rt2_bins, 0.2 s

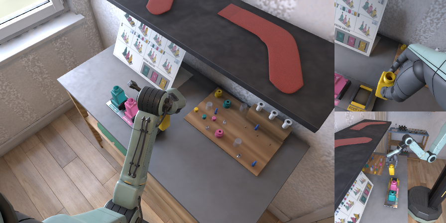R 489 329 158, -14 24 -96, 98 15 -11, 24, tips 20 25 149, 20 83 150, 8 54 76, -13 52 67. Base. Camera 237 -91 888, 30 46 -83, 83 -56 -1

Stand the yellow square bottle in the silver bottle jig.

0 107 154 124 126 130 133 235 128 128 128 128 128 128 128 128 128 128 128 128 128 128 128
